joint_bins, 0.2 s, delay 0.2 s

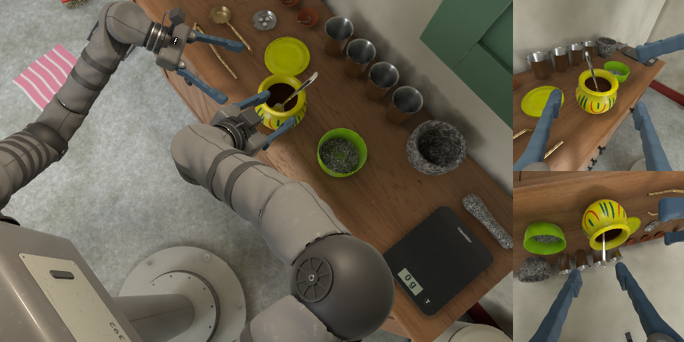R joints 117 -3 -123 109 -150 77 -71, 565 101 1014, 77 12 -62, -4 99 13, 60. L joints 14 29 9 104 -127 93 -76, 572 260 956, 51 -75 -42, -83 -56 0, 124. Camera 311 -148 1772, 18 22 -96, 76 -65 -1

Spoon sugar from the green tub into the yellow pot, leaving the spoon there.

done
